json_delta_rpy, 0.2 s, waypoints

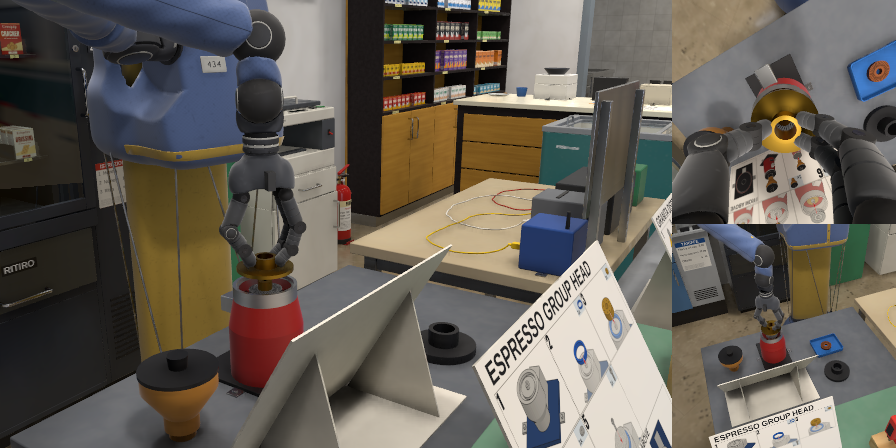R 726 -368 228, -1 0 -100, 34 94 0, 28, tips 0 -26 176, 15 25 177, -15 24 177. Base. Camera 1568 -1038 588, -68 68 -28, 71 71 0

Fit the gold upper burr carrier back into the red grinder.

{"arm": {"position": {"x": 0.1, "y": -0.2, "z": -2.1}, "grip": 0.09, "thumb": {"thumb_x": 0.0, "thumb_y": 42.2, "thumb_z": -23.0}, "index": {"index_x": 0.0, "index_y": -35.7, "index_z": -16.3}, "middle": {"middle_x": 0.0, "middle_y": -33.5, "middle_z": -15.6}}}
